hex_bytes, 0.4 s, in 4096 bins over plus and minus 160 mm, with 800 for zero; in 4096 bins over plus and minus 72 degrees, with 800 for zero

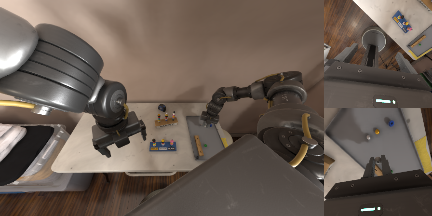R 324 688 464, 0 100 0, 93 0 -37, 19. L -118 350 160, 0 100 0, 88 0 47, 110. Base. Camera 780, 0 73 68, 100 0 0

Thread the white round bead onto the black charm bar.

49B4E9702800800800FF3800800800800800800000800800800
